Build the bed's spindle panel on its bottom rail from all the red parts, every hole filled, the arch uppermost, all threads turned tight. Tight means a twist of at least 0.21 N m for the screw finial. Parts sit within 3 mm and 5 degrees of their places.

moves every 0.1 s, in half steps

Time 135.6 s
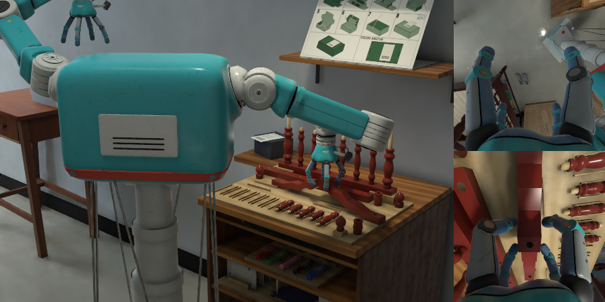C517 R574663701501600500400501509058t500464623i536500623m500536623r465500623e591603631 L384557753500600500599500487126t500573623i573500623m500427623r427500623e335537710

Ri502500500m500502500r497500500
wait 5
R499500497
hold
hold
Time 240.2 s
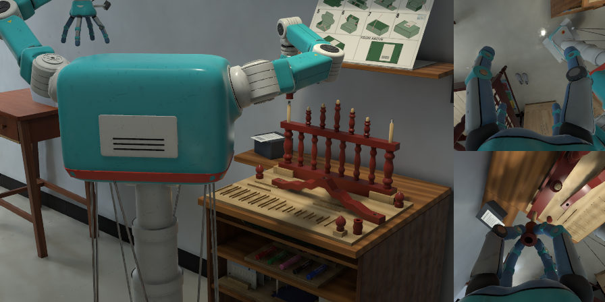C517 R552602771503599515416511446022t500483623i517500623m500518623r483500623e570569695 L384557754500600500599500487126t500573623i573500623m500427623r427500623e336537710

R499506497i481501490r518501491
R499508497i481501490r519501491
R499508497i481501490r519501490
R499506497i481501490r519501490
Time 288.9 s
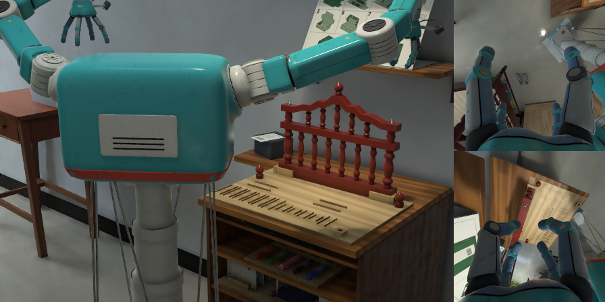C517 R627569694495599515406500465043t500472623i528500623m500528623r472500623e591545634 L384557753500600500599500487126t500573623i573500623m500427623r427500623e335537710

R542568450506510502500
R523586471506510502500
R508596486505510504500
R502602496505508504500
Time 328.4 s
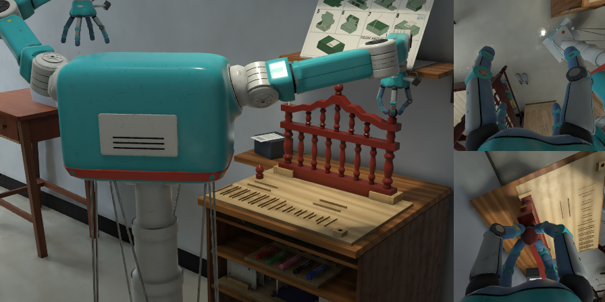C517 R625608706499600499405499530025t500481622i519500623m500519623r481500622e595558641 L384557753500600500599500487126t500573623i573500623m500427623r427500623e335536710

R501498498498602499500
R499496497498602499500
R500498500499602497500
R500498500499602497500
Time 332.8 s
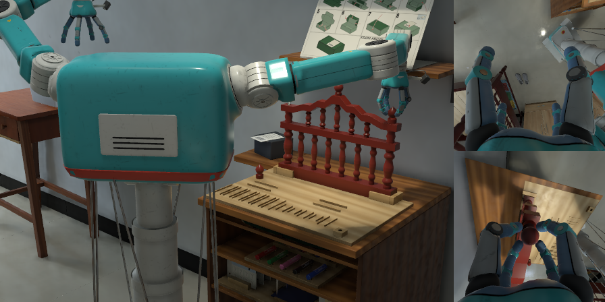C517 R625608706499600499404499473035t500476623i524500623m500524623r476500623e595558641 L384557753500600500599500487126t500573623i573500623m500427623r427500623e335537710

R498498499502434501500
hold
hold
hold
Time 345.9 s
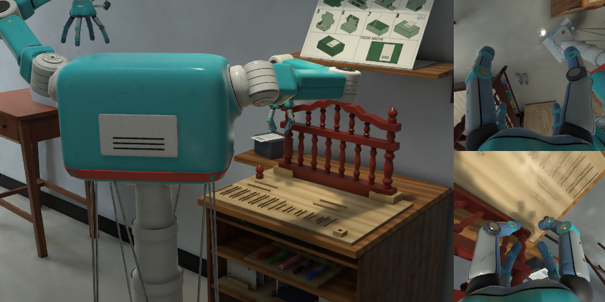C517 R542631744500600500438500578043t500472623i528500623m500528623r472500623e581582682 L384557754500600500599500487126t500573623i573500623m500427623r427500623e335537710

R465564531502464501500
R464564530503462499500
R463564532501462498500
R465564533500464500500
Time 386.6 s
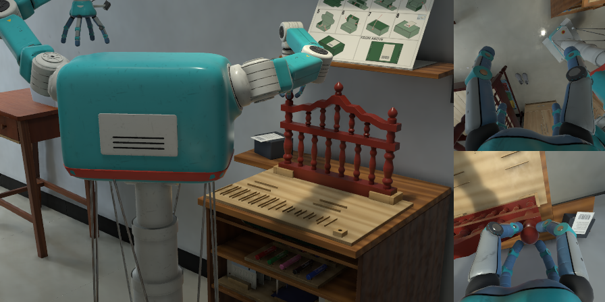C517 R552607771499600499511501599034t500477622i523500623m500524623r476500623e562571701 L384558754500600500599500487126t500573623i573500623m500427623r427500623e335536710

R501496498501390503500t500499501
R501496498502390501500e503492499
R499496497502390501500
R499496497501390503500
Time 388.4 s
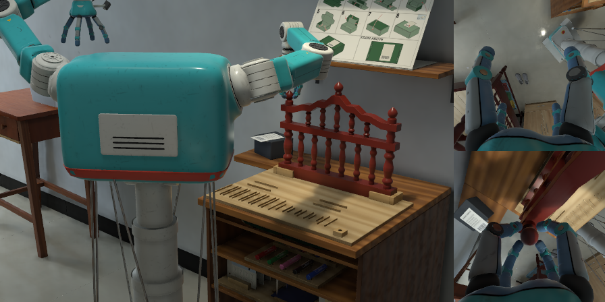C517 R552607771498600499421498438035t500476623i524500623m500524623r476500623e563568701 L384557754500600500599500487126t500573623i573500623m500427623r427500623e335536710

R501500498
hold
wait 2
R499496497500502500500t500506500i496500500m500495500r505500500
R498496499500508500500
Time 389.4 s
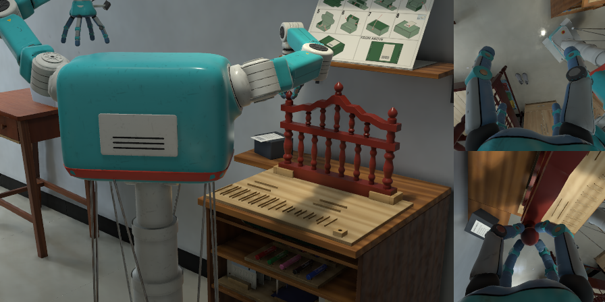C517 R552608771498600499406498466028t500480624i521500624m500522624r479500623e563569701 L384557754500600500599500487126t500573623i573500623m500427623r427500623e335536710

R499496497499600497500t500513493i483500491m500481490r518500492
R499496497499600497500t500510495i487500493m500484492r514500494e500500500
R499496497498600499500m500485493
R501494498498602499500
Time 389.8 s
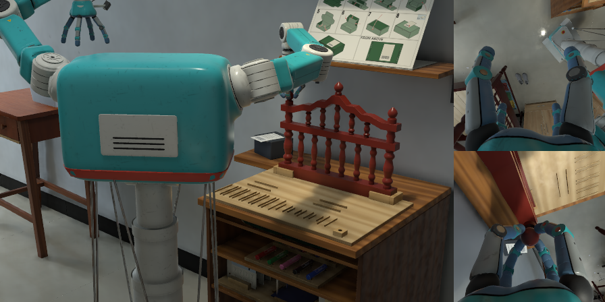C517 R552608771499600499408499538025t500481623i520500623m500520623r481500622e563569701 L384557754500600500599500487126t500573623i573500623m500427623r427500623e335536710

R499494497499602497500
R499494497499602497500
R499494497499602497500e500496500
R498494499501602498500t500511495i486500494m500484493r514500494
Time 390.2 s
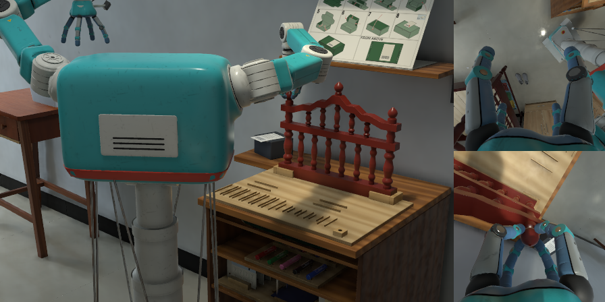C517 R552608771499600498460501592025t500481623i520500622m500520623r481500622e562570701 L384557754500600500599500487126t500573623i573500623m500427623r427500623e335536710

R498494499501602498500i486500493
R499496497498602499500m500484492r515500493
R499496497498602499500i485500493m500483492
R499494497499602497500t500512495r516500493
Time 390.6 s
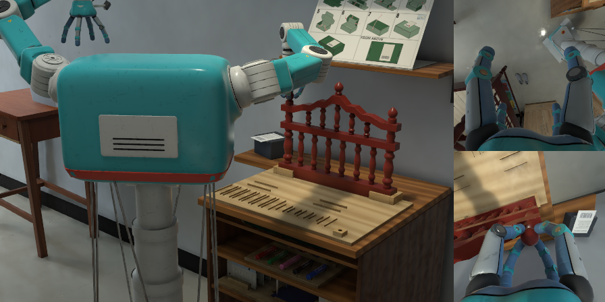C517 R552608771498600499534502594025t500481623i520500622m500520623r481500623e562571701 L384557754500600500599500487126t500573623i573500623m500427623r427500623e336537710

R499494497499602497500
R499496497499600497500t500512494i484500492m500482491r516500492
R499496497499602497500r517500492e500498500
R499494497499602497500
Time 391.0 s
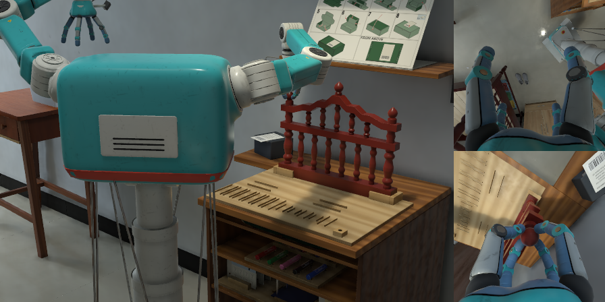C517 R552608771499600498585502553025t500482623i520500622m500520623r481500623e562571702 L384557754500600500599500487126t500573623i573500623m500427623r427500623e336536710

R501494498501602498500t500513494i483500492m500481491
R501496498501602498500m500480490r518500491
R499496497498602499500t500513493i482500491
R499494497498594499500
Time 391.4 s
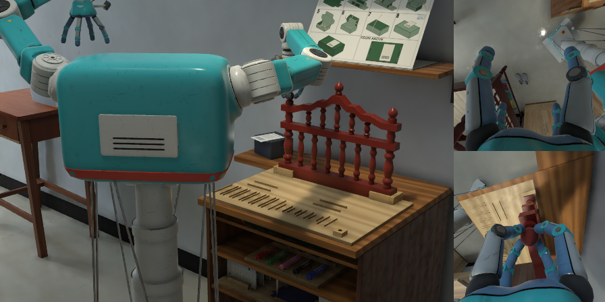C517 R552608771498600498596501471025t500482623i520500622m500520623r481500623e562573702 L384557754500600500599500487126t500573623i573500623m500427623r427500623e335536710

R501494498501560498500
hold
hold
R499494497500500500500
Rt500510496i486500494m500485493r514500494
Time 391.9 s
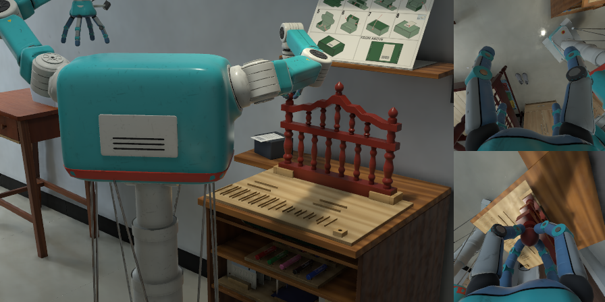C517 R552608771498600499585501447025t500482623i519500622m500520623r481500623e562573702 L384557754500600500599500487126t500573623i573500623m500427623r427500623e335536710

R499494497500496500500t500503499i495500498m500495498r505500498
R499494497500490500500t500499500i501500500m500501500r499500500
R499496497500472500500t500498500i502500500m500502500r498500500
R499496497502450501500t500497500i503500500m500503500r497500500
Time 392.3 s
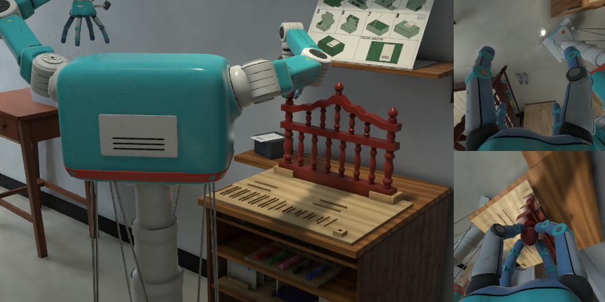C517 R552608771498600499588501452028t500480623i521500623m500521623r480500623e561573702 L384557754500600500599500487126t500573623i573500623m500427623r427500623e335536710

R501496498502426501500
R502498496501408503500e505488498
R501498498501400503500i499500500
R501496498502398501500i499500500
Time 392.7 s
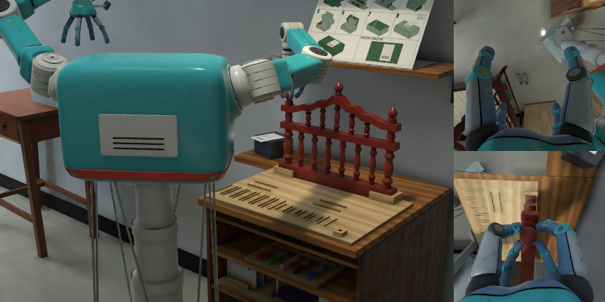C517 R552608771498600499598502518033t500477624i523500623m500524623r477500623e562571702 L384557754500600500599500487126t500573623i573500623m500427623r427500623e335536710

R499498497502398501500
R499498497501398503500
R501498498501398503500
R501496498502398501500t500499500i501500500
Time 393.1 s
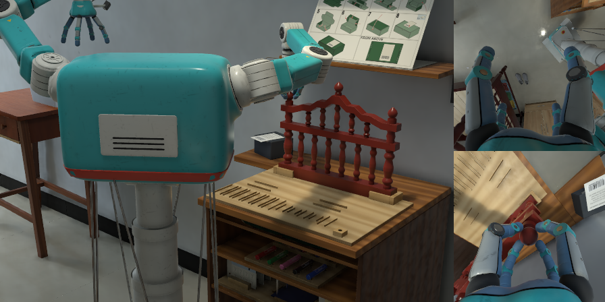C517 R552608771498600499566502575033t500477623i522500623m500524623r477500623e562571701 L384557754500600500599500487126t500573623i573500623m500427623r427500623e335536710

R501496498502398501500
R501496498501396503500
R501498498501396503500
R499498497502398501500r499500500e503494497
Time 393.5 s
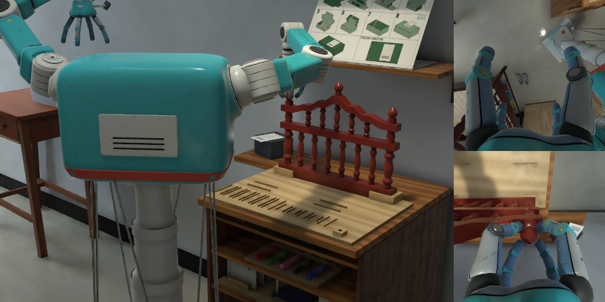C517 R552608771498600499486501599034t500476624i523500623m500524623r477500623e562571701 L384557754500600500599500487126t500573623i573500623m500427623r427500623e335536710

R499498497502398501500 Le499504502
R499496497501398503500
R499498497501398503500
R501494498502404501500
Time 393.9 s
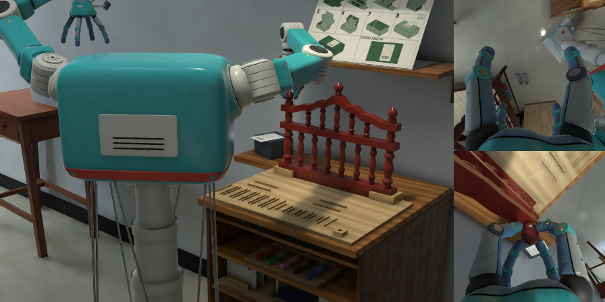C517 R552608771498600499421499562034t500476624i523500623m500524623r476500623e563570701 L384557754500600500599500487126t500573623i573500623m500427623r427500623e335537710

R501496498502440501500
R499496497500478500500
hold
Ri501500501
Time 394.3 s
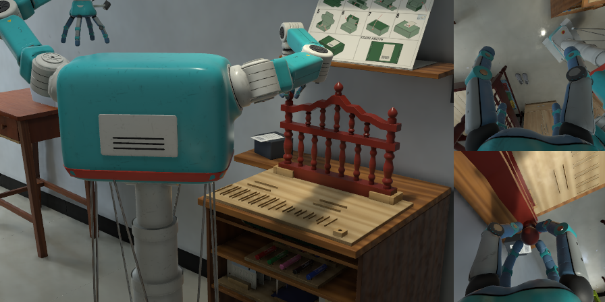C517 R552608771498600499408499539034t500476624i523500623m500524623r476500623e563570701 L384557754500600500599500487126t500573623i573500623m500427623r427500623e335537710

Rt500505500i497500501m500495500r504500500
Rt500506500i496500500r505500500
R502496496500504500500t500506500i494500500m500495500
R501496498500516500500t500501499i499500499m500499499r505500500e503492497
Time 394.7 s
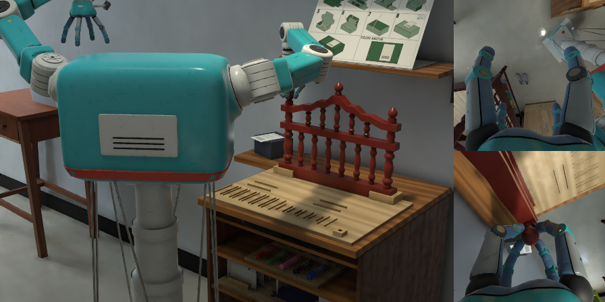C517 R552608771498600499408499540028t500480624i522500624m500521624r480500623e563570701 L384557754500600500599500487126t500573623i573500623m500427623r427500623e335537710

R501496498500530500500t500503499i498500499m500497499r501500500
R499496497501550498500t500511495i486500494m500485493r512500494
R499496497501564498500t500518491i475500487m500475487r523500487
R499496497500570500500t500523487i469500481m500468480r529500481
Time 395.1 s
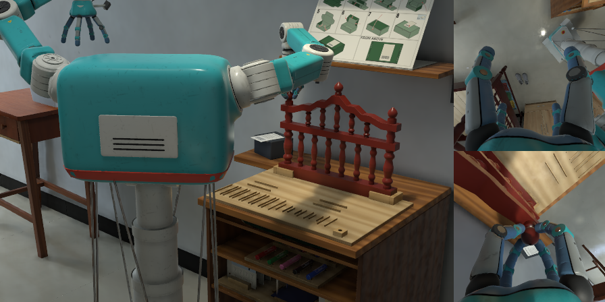C517 R552608771499600499427499568025t500482623i520500623m500520623r481500623e563569701 L384557754500600500599500487126t500573623i573500623m500427623r427500623e336537710

R499494497498572499500
R501494498498572499500m500470481
R500494500501572498500i471500482
R499494497501572498500
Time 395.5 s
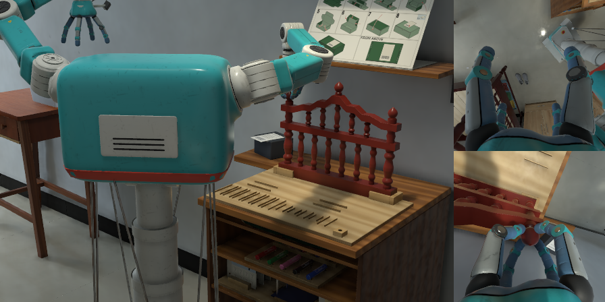C517 R552608771498600499472500596024t500482623i520500623m500519623r482500622e563570701 L384557754500600500599500487126t500573623i573500623m500427623r427500623e336537710

R499494497498572499500
R499494497498574499500
R498492499499574497500
R499494497499574497500
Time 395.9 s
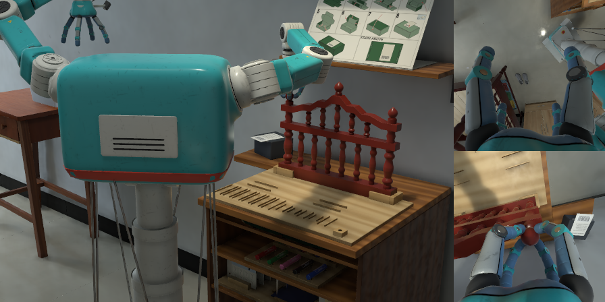C517 R552608771498600499519502598024t500482623i520500623m500520623r482500622e562571701 L384557754500600500599500487126t500573623i573500623m500427623r427500623e336537710

R499494497501574498500e502496501
R499494497501574498500
R499492497500572500500
R498494499498556499500
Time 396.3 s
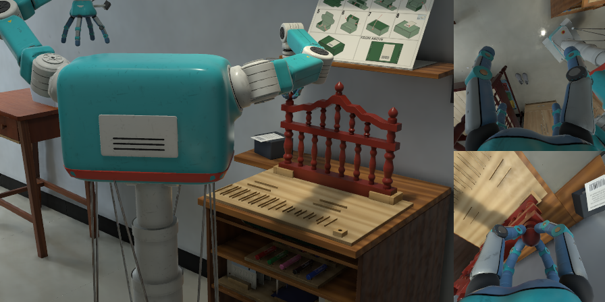C517 R552608771498600499570502571024t500484623i520500623m500521623r483500622e563571701 L384557754500600500599500487126t500573623i573500623m500427623r427500623e336537710

R498492499498538499500
R498492499501528498500t500519488m500468480
R499492497501526498500
R499492497500526500500
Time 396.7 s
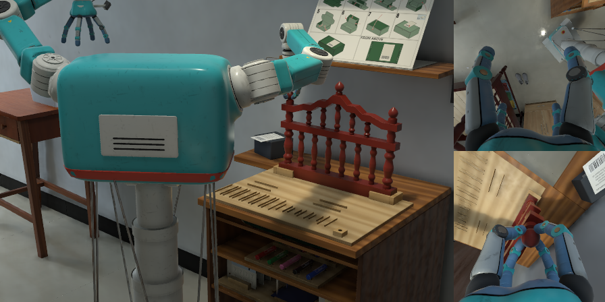C517 R552608771499600499584502553023t500484622i519500622m500520623r482500622e562572701 L384557754500600500599500487126t500573623i573500623m500427623r427500623e336537710

R499492497500526500500t500518489i472501483m500469481r527501483
R499492497500518500500
Rt500517490i472501483m500468480r526501483
Ri472501483r526501483
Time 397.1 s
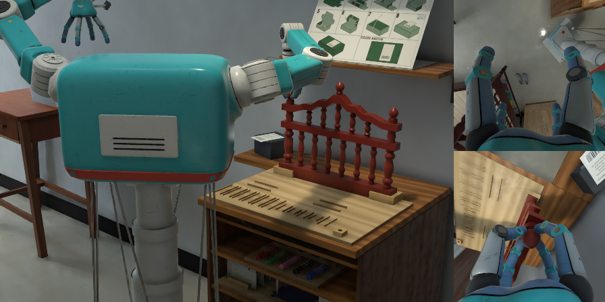C517 R552608771498600499590502544023t500485622i519500622m500521624r483500622e562572701 L384557754500600500599500487126t500573623i573500623m500427623r427500623e336537710

Ri472502483r526502483
Rt500513493i478501488m500475486r520501488
Rt500505498i492501497m500491497r507501497
Rt500499500i501500500m500501500r499500500
Rt500498500i502500500m500502500r498500500
Rt500497500i503500500m500502500r497500500
Rt500496499i503500499m500503499r497500499
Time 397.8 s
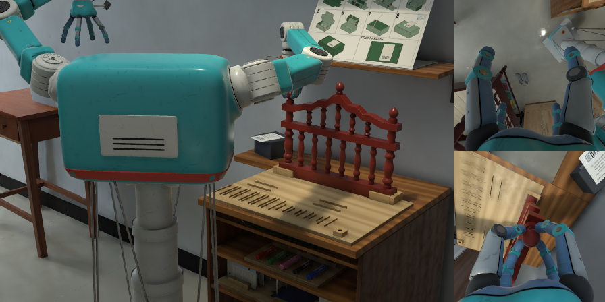C517 R552608771498600499590502543029t500482623i522500623m500524624r480500623e562571701 L384557754500600500599500487126t500573623i573500623m500427623r427500623e336537710

Rt500490500i508500500m500506499r492500500
Rt500489500m500504499
Rt500492501i504500501r494500501
Rt500498501
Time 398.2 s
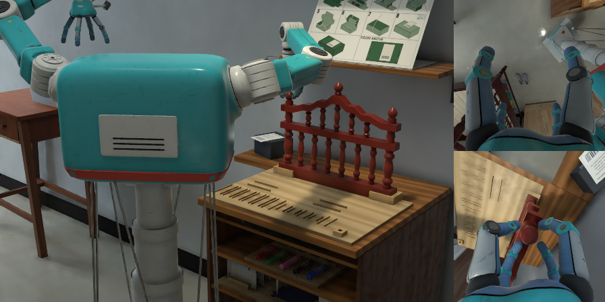C517 R552608771498600499590502543044t500471623i528500623m500528623r473500623e562571702 L384557754500600500599500487126t500573623i573500623m500427623r427500623e336537710

hold
Rt500501500
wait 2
R501476498t500492500i508500500m500508500r492500500
R500456496500498500500t500483500i517500500m500516500r483500500
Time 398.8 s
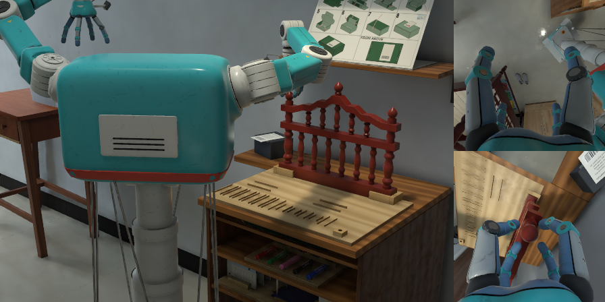C517 R552605771498600499590502543050t500468623i531500624m500532623r469500623e562571702 L384557754500600500599500487126t500573623i573500623m500427623r427500623e336537710

R497442481502490501500t500476500i524500500m500523500r476500500e514462488 Le498500499
R495444465502480501500t500474500i528500500m500527500r472500500e532456474
R494466448503472499500t500479500i523500500m500523500r477500500e548466462
R491492438500466500500t500486500i515500499m500515499e552482452
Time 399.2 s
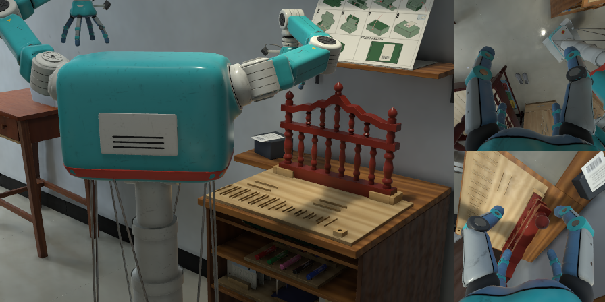C517 R551596763499600500582501558107t500440624i560500624m500560624r440500624e568563697 L384557753500600500599500487126t500573623i573500623m500427623r427500623e335536710

R488506434499464502500r493500499e549492451
R488508434500462500500e545504454
R488504434500462500500e541504454
R489506433500464500500
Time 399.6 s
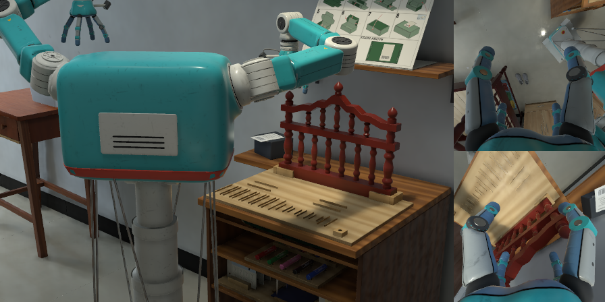C517 R549599749500600500562500578115t500435624i564500623m500564623r436500623e578562686 L384558753500600500599500487126t500573623i573500623m500427623r427500623e335536710

R489510433500464500500t500501500
R489504437501464503500
R488506434499464502500
R488506434500462500500
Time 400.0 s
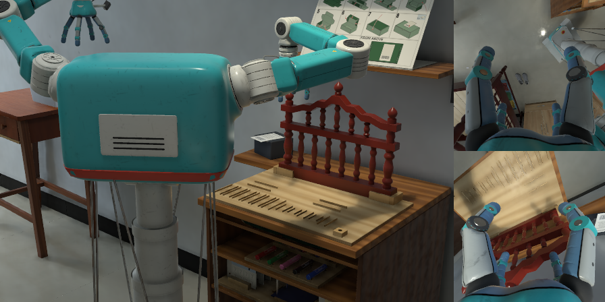C517 R546601735500600501539500592115t500436623i564500623m500564623r436500623e585563676 L384557754500600500599500487126t500573623i573500623m500427623r427500623e335537710

R489506437500464500500
R490506440500466500500
R491504449500472500500
R494504458500478500500
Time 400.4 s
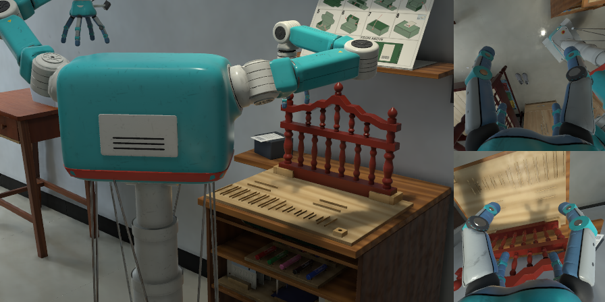C517 R544602723500600501516499599115t500436623i564500623m500564623r436500623e589562668 L384557753500600500599500487126t500573623i573500623m500427623r427500623e335537710

R495502476499486502500
hold
R501498498500500500500
hold
hold
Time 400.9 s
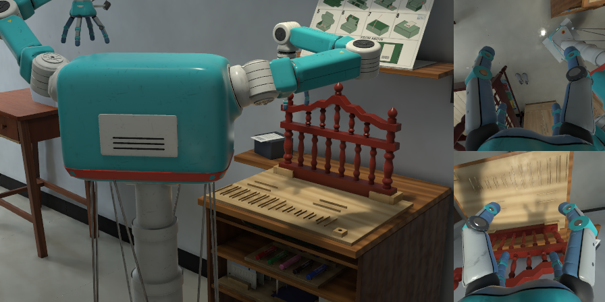C517 R544603721499600501512499599115t500436623i564500623m500564623r436500623e590562665 L384557754500600500599500487126t500573623i573500623m500427623r427500623e335537710

hold
R498496499
hold
hold
R501498498
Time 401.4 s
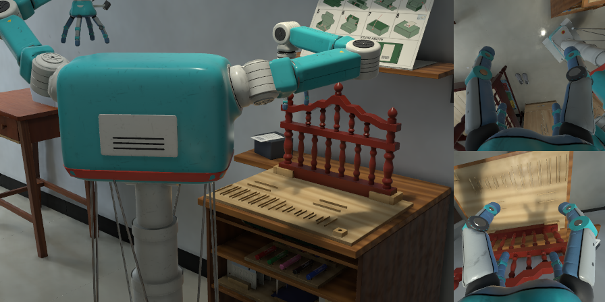C517 R544603721500600501512499599115t500436623i564500623m500564623r436500623e590562666 L384557754500600500599500487126t500573623i573500623m500427623r427500623e335537710

hold
hold
hold
hold
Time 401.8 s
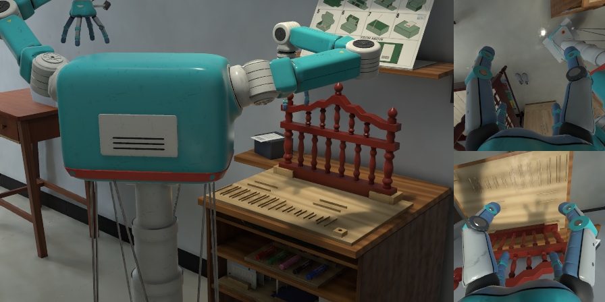C517 R544603721500600501512499599115t500436623i564500623m500564623r436500623e590562666 L384557754500600500599500487126t500573623i573500623m500427623r427500623e335537710

hold
hold
hold
hold
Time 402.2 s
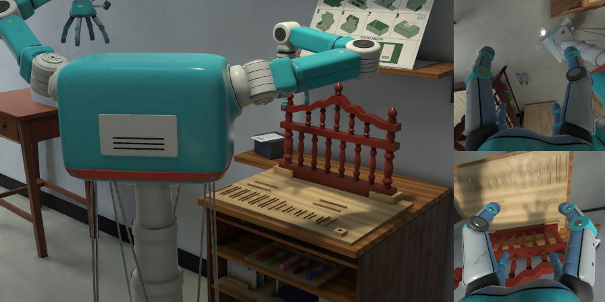C517 R544603721500600501512499599115t500436623i564500623m500564623r436500623e590562666 L384557754500600500599500487126t500573623i573500623m500427623r427500623e335537710

done
